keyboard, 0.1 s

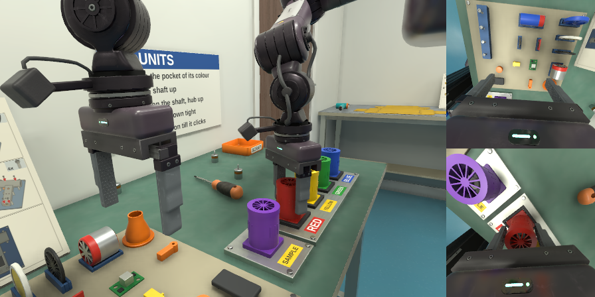R 121 232 471, 0 100 0, -36 0 93, 60. L -109 144 287, 0 100 0, -81 0 59, 110. Base. Camera 281, -1 25 97, 100 4 0

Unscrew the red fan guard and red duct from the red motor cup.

R> e13
